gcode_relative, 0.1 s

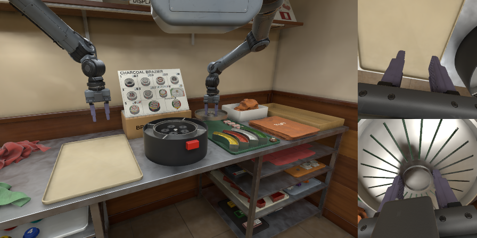R 484 -199 114, 1 0 -100, 49 87 0, 54. L 150 400 218, 0 0 -100, 31 -95 0, 44. Base. Camera -655 164 448, 95 -12 -30, -13 -99 -1

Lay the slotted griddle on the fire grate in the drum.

T1 G91 G1 X-20.7 Y9.7 Z13.5 A-0.2 B0.1 C0.2 S43.8
